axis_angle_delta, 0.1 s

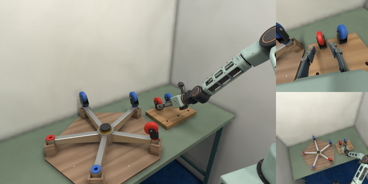R 689 29 83, 76 24 -60, 30 -95 -1, 58. Base. Camera -143 488 647, 84 -29 -46, -32 -95 1

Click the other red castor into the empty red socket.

position: 0.9 0.2 -0.5
